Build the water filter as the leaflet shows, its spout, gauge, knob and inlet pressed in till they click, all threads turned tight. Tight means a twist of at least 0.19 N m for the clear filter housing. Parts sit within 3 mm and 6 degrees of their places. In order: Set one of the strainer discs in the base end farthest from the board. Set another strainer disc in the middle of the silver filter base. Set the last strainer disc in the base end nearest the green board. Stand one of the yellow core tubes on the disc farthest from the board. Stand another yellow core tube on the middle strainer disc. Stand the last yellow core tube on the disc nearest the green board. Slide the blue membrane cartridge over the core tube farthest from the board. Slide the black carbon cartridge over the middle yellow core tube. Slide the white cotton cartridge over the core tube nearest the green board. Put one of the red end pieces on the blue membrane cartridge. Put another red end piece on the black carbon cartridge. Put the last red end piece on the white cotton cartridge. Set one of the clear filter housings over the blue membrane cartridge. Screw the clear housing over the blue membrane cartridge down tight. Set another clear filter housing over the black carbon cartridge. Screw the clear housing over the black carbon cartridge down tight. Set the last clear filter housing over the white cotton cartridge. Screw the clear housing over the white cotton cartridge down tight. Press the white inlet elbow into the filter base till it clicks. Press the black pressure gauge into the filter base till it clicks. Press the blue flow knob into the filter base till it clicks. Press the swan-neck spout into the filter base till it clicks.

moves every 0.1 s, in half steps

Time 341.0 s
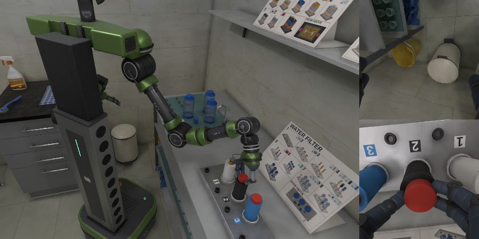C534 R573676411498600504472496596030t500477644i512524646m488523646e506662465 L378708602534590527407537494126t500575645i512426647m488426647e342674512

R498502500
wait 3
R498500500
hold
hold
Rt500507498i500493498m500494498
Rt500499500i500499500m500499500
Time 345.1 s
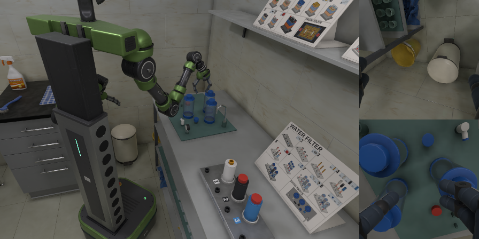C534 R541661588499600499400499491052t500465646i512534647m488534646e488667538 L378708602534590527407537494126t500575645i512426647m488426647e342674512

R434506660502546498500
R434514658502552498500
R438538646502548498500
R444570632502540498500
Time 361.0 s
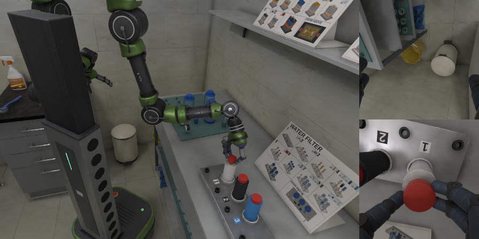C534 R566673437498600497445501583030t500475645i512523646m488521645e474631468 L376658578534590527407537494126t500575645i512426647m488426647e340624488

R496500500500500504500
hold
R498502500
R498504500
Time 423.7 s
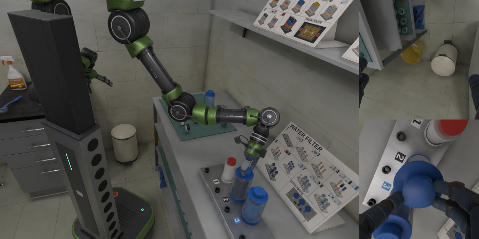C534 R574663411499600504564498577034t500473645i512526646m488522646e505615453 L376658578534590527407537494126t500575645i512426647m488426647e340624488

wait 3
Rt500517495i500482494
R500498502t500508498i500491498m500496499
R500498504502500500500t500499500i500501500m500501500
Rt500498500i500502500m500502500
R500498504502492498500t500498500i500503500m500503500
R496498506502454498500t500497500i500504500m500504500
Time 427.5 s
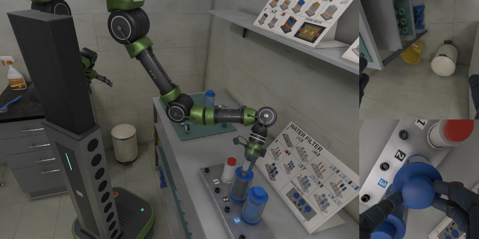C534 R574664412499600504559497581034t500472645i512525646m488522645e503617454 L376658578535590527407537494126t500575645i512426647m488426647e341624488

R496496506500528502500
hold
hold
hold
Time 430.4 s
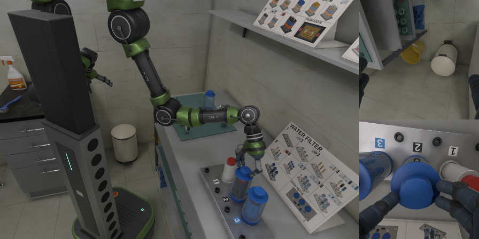C534 R574664413494600502454495589046t500466644i512531646m488528646e490625458 L376658578534590527407537494126t500575645i512426647m488426647e340624488

R498496498498396496500i500501500m500503500
R498496498498440496500t500501501m500504501
Rt500500501
Ri500501501
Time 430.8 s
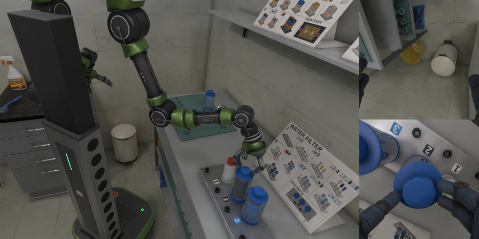C534 R574663412495600498420497560047t500467645i512531646m488531646e485627458 L376658578534590527407537494126t500575645i512426647m488426647e340624488

hold
Ri500501500m500501500
Rt500504500i500496500m500496500
R496498500t500505500i500495500m500495500
Rt500505500i500495500
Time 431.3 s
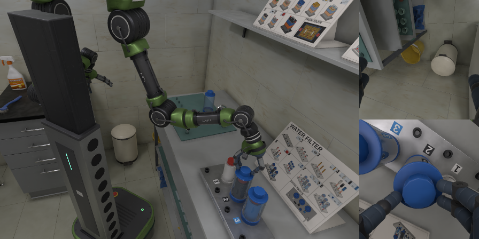C534 R574663413495600498420497559043t500469645i512530647m488529647e485627458 L376658578534590527407537494126t500575645i512426647m488426647e340624488

Rt500505500i500495500m500495500
Rt500502500i500499500m500499500
R498498500500502500500t500508497i500494498m500494498
R498498500500510500500t500515495i500488497m500490497
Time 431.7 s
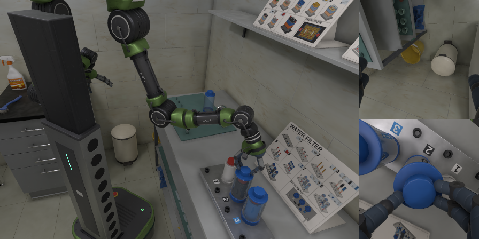C534 R574663412495600498420497560037t500472645i512527647m488525646e485627458 L376658578534590527407537494126t500575645i512426647m488426647e340624488

R498498500500546500500t500519493i500485495m500487496
R496498502500588500500
R496498502500622500500t500516495i500486496m500489497
R496498502500640500500t500518495m500489497
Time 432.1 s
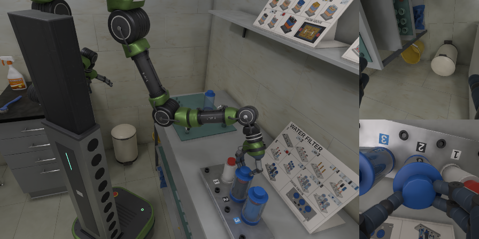C534 R574664412495600501446496584035t500473644i512526646m488523646e488626458 L376658578534590527407537494126t500575645i512426647m488426647e340624488

R496498502498648500500t500519494i500486496m500489497
R496498502498652500500
R496498502498652502500
R496498504498646502500
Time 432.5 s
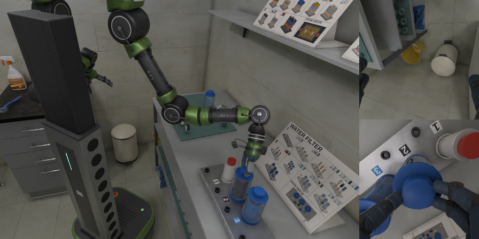C534 R574664412498600504532496595034t500472645i512525646m488523646e498620456 L376658578535590527407537494126t500575645i512426647m488426647e341624488

R496496504500606502500
R496496506500562502500
hold
R496496508500510502500
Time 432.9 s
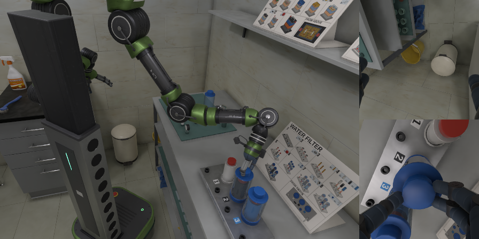C534 R574664411499600504564497577034t500472645i512525646m488523646e504616453 L376658578534590527407537494126t500575645i512426647m488426647e341624488

hold
hold
R498498502500500500500
hold
hold
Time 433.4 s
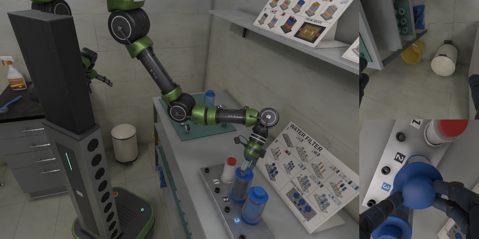C534 R574664411499600504565498576034t500473644i512525646m488523646e505616453 L376658578534590527407537494126t500575645i512426647m488426647e341624488

hold
R498498502500500500500
hold
hold
R498498502
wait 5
R498498504t500511497i500492498m500494498
R498496508502500500500t500501500i500499500m500499500
Rt500499500i500501500m500501500
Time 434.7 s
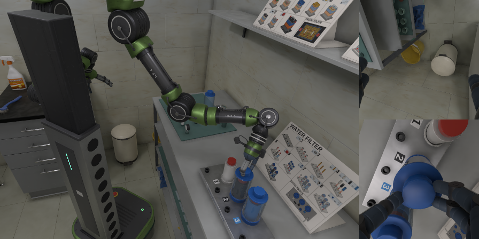C534 R574664411499600504565498576036t500472645i512526646m488523646e505616453 L376658578534590527407537494126t500575645i512426647m488426647e340624488

R498496508502492500500t500498500i500503500m500503500
R496498506502454500500t500498500i500504500m500504500
R496498506500410500500t500498500i500504500m500504500
R498498504500376500500
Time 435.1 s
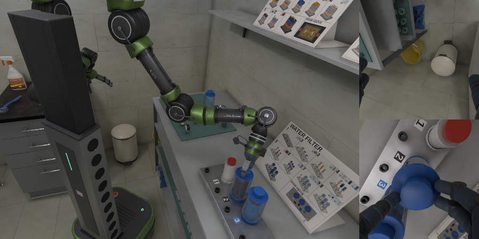C534 R574664412498600505549496587044t500467645i512529646m488527646e502618454 L376658578534590527407537494126t500575645i512426647m488426647e341624488

R498498502498360500500
R498498500498354500500t500500499
R498498498498350498500t500501499
R498498498498350498500
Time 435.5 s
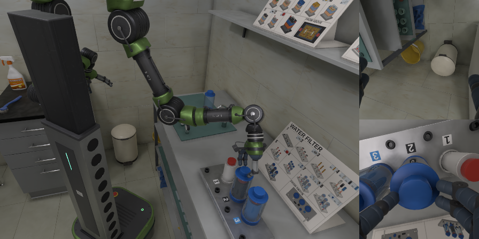C534 R574664413494600503474496596046t500466644i512530646m488528646e493624458 L376658578534590527407537494126t500575645i512426647m488426647e340624488

R498498498498358498500t500501500
R498496498498396496500i500501500m500503500
R498496498498440496500t500500501i500502500m500504500
Rm500504501
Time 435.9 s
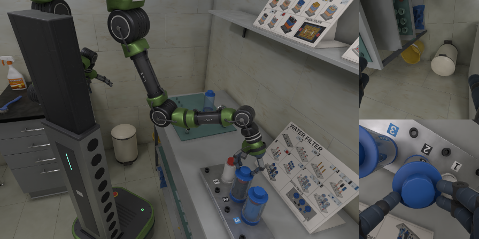C534 R574664413495600499422497562046t500467645i512531646m488530646e486627458 L376658578534590527407537494126t500575645i512426647m488426647e340624488

hold
hold
hold
Rt500504501i500497501m500496500
R496498500i500496501m500495500
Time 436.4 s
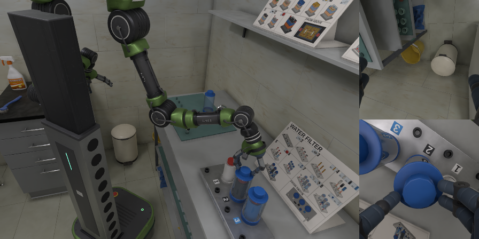C534 R574664413496600498420497559047t500467645i512532646m488532647e485627458 L376658578534590527407537494126t500575645i512426647m488426647e340624488

Rt500505500i500495500m500495500
Rt500506500i500495500m500495500
R498498500500502500500t500503499i500498499m500499499
R498498500500510500500t500509498i500494499m500495499
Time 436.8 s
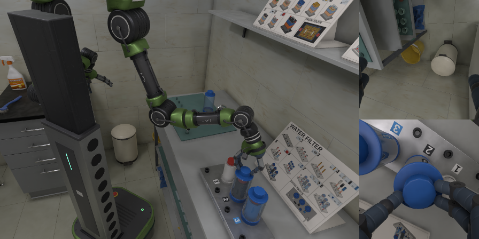C534 R574664412496600498420497560038t500472646i512528647m488526647e485627458 L376658578534590527407537494126t500575645i512426647m488426647e340624488

R496500502500546500500t500515495i500489497m500490497
R496500502500588500500t500519493i500485496m500487496
R496498502500622500500
R496498502500640500500t500521493i500485496m500488497
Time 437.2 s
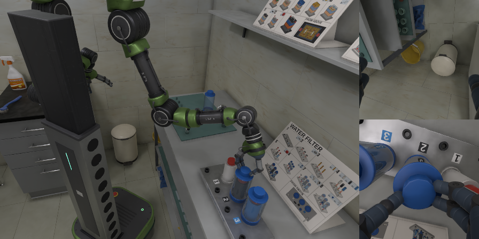C534 R574664412495600501446497584035t500473645i512526646m488523645e488626458 L376658578534590527407537494126t500575645i512426647m488426647e340624488

R496498502500648500500m500489497
R496498502498652502500i500486496
R496498502498652502500
R496498504498646502500
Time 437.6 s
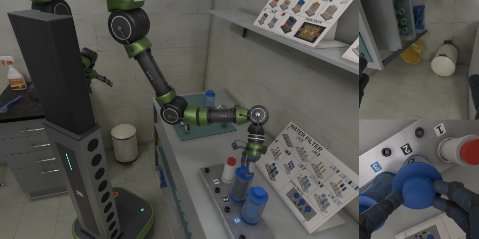C534 R574664412498600504523496597034t500473645i512525646m488523645e499620456 L376658578535590527407537494126t500575645i512426647m488426647e341624488

R496496504498608502500
hold
hold
hold
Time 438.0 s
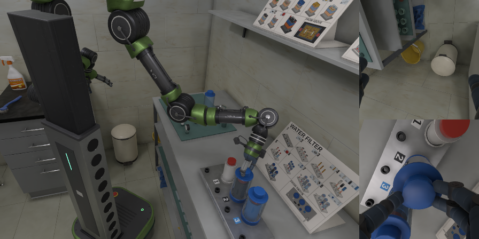C534 R574664411499600504563497578034t500473645i512525646m488523645e504616453 L376658578534590527407537494126t500575645i512426647m488426647e341624488

hold
hold
R498498502500500500500
hold
hold
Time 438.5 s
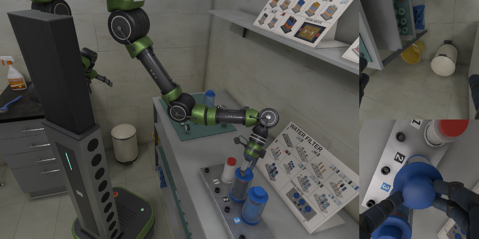C534 R574664411499600504564497577034t500473645i512525646m488523645e505616453 L376658578534590527407537494126t500575645i512426647m488426647e341624488

hold
R498498502
hold
hold
R498498502
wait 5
R498498506t500511497i500492498m500494498
R498496508t500501500i500499500m500499500
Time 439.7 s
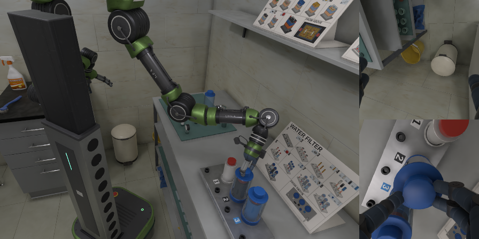C534 R574664411499600504564497577035t500473645i512526646m488523646e505616453 L376658578534590527407537494126t500575645i512426647m488426647e340624488

R498496510t500499500i500501500m500501500
R498496508502492500500t500498500i500503500m500503500
R498498506502454500500t500498500i500504500m500504500
R498498504502412500500t500498500i500505500m500504500
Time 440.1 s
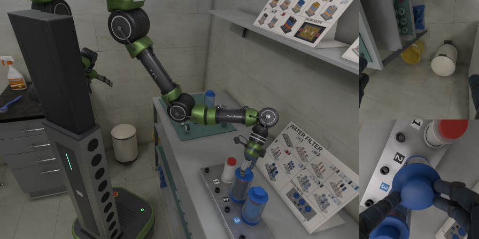C534 R574664412499600505562497578040t500469645i512527646m488525646e504616453 L376658578534590527407537494126t500575645i512426647m488426647e341624488

R498498504500376500500m500503500
R498498502498360500500t500500499i500502500
R498498500498352498500
R498498500498350498500
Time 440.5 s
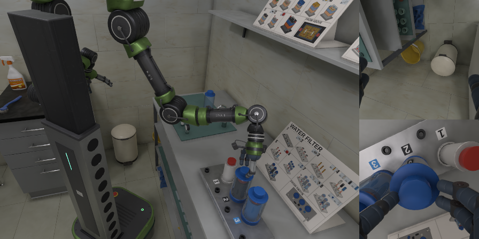C534 R574664413495600504493496600047t500466645i512531646m488529646e495622457 L376658578534590527407537494126t500575645i512426647m488426647e340624488

R496498498498350498500
R496498498498358498500
R498496498498396496500
R498496498498440496500m500502500
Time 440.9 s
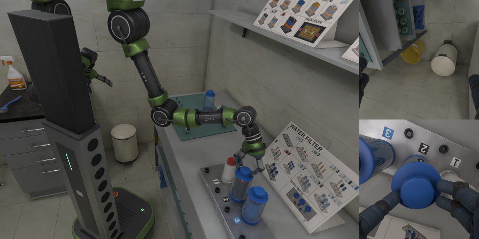C534 R573664413494600500431496572046t500467644i512531646m488529646e486626458 L376658578534590527407537494126t500575645i512426647m488426647e340624488

Rt500500501i500501500m500503500
Rm500503501
hold
hold
